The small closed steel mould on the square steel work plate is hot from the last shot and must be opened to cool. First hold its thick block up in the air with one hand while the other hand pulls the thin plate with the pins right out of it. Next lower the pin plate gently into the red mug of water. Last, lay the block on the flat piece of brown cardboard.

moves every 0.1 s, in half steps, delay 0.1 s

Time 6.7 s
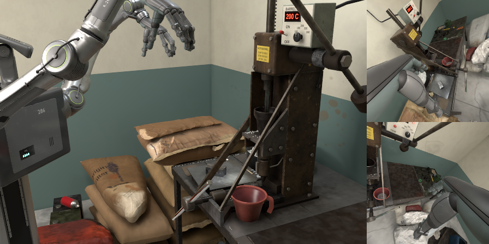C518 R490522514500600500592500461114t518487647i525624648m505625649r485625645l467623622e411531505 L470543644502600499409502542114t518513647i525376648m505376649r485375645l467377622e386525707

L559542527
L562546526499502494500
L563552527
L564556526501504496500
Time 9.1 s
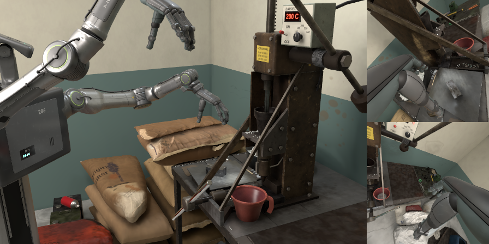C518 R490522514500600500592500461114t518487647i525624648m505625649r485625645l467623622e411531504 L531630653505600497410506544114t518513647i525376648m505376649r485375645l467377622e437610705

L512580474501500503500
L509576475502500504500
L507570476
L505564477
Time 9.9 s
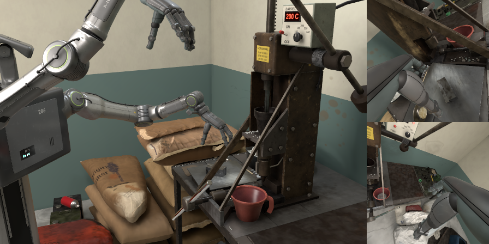C518 R490522514500600500592500461114t518487647i525624648m505625649r485625645l467623622e411531505 L535656645501600499410502543114t518513647i525376648m505376649r485375645l467377622e440631693

L498530484
L498522489
L497514493500500500500
L496506495
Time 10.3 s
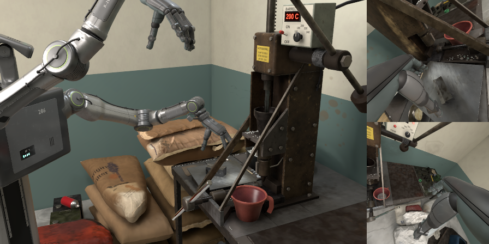C518 R490522513500600500592500461114t518487647i525624648m505625649r485625645l467623622e411531505 L535662643500600500410500543114t518513647i525376648m505376649r485375645l467377622e440636690

hold
hold
L498496499
hold
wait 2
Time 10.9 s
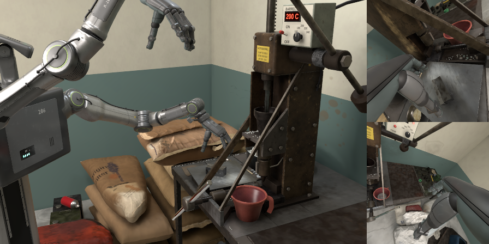C518 R490522514500600500592500461114t518487647i525624648m505625649r485625645l467623622e411531505 L535664643500600500410500543114t518513647i525376648m505376649r485375645l467377622e440637690

hold
L496494499
L494494498
hold
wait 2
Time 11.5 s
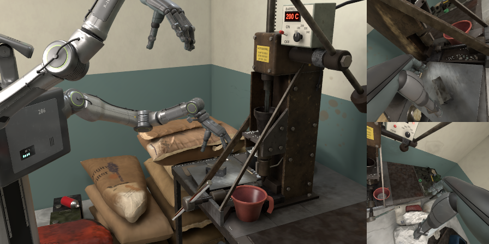C518 R490522514500600500592500461114t518487647i525624648m505625649r485625645l467623622e411531505 L535663642500600500410500543114t518513647i525376648m505376649r485375645l467377622e440636690

L496516495t500499501i500502501m500502500r500502500l500501501
L497538491t500495502i500503501
L496568488t500499500i500501500m500501500r500501500
L498582489502498501500
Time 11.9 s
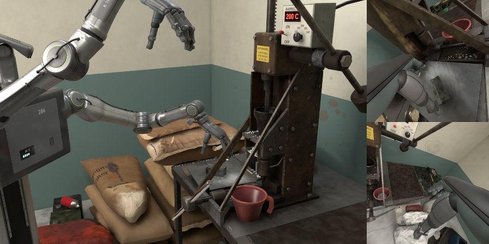C518 R490522514500600500592500461114t518487647i525624648m505625649r485625645l467623622e411531505 L535667642500600500410500543114t518510648i525378649m505377649r485377645l467378623e439638689

L496582492
L496568495
L497550498
L497536498
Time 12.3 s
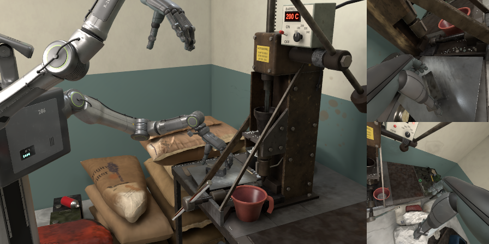C518 R490522514500600500592500461114t518487647i525624648m505625649r485625645l467623622e411531505 L535681640499600500410499543114t518511647i525378649m505377649r485376645l467378623e437647685

L497520501
hold
hold
hold
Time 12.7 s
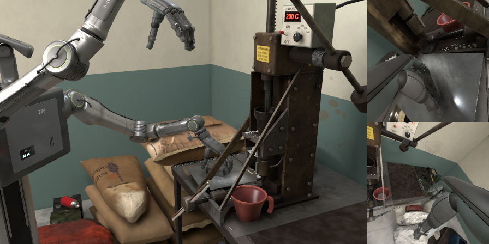C518 R490522514500600500592500461114t518487647i525624648m505625649r485625645l467623622e411531505 L535685641500600500410499543114t518511647i525378649m505377649r485376645l467378623e436649684

Rt500502501i500498501m500498500r500498500l500499501 Lt500498501i500504501m500502500r500502500
Rt500505501i500495501m500495500r500495500l500496502 Lt500495501i500507501m500505500r500505500l500502501
Rt500508501i500492501m500492500r500492500l500494503 Lt500492500i500510500m500508500r500508500l500505503
Rt500509500i500491500m500490500r500490500l500493503 Lt500490500i500510500m500510500r500510500l500507504
Rt500510500i500490500m500489500r500490500 Lt500490500i500510500m500511500r500510500
Rt500510500i500490500m500489500r500490500l500496502 Lt500490500i500499500m500505500r500511500l500506503
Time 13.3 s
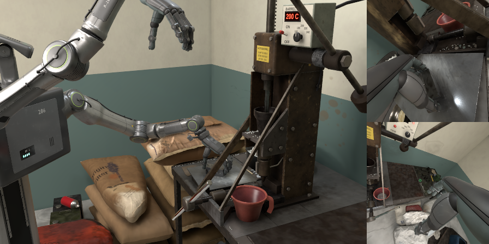C518 R490522514500600500592500461102t518496648i525615650m505616649r485616645l467617626e411531505 L535685641500600500410499543098t518502648i525389649m505385649r485385645l467383625e436649684

Rt500511500i500490500m500489500r500490500l501495503 Lt500489500i500498500m500499500r500511500l500506503
Rt500505500i500499500m500499500r500495500l501493503 L496496499t500492500i500505500m500502500r500502500
Rt501520499i500492500m500496500r500495500l501491503 Lt501475500i500516501m500509500
Rt500501500i500499500r500498500l500502499 Lt502459495i499525499m500516499
